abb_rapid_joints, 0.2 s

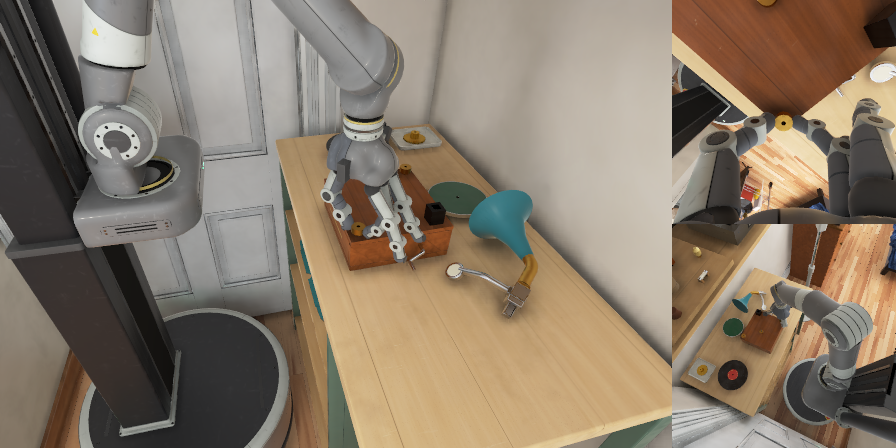R joints -2 12 -30 121 -7 57 -4, 447 -192 98, 0 -1 -100, 72 -70 1, 20, tips 0 -23 176, 30 103 174, 0 20 177, -30 95 176. Torso joints 697. Base. Camera 282 -742 550, 17 77 -62, 98 -21 1
MoveAbsJ [-1.7,12.1,-30.5,120.9,-7.4,56.7,-4.2], vmax, fine, tool0;
g_MoveTo 20.2;
Set_thumb [0.0,-23.4,175.9];
Set_index [30.3,102.5,173.7];
Set_middle [0.0,20.2,177.4];
Set_ring [-30.3,95.2,175.9];
Set_torso [697.1];
Set_base [0.0,0.0,0.0];

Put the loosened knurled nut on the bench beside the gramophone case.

MoveAbsJ [0.7,11.6,-27.8,120.8,-8.3,56.8,-20.6], vmax, fine, tool0;
g_MoveTo 5.5;
Set_thumb [0.0,-13.7,172.5];
Set_index [30.3,108.0,169.9];
Set_middle [0.0,7.8,172.8];
Set_ring [-30.3,94.9,176.1];
